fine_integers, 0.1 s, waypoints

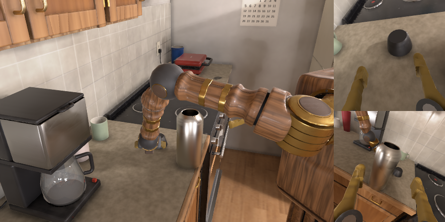R 435 92 212, 49 84 -22, 87 -48 9, 100. L 615 352 60, 73 -32 -61, -43 -90 -4, 100. Camera -250 702 657, 81 -40 -43, -45 -89 -1
43456,9210,21225,-17557,-11277,-14849,10000,61470,35161,5979,26116,-6134,13007,9996

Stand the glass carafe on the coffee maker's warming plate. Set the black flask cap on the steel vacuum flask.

43999,14705,15588,-18537,-8560,-16574,10000,63518,31419,7242,26080,-7641,10858,9996
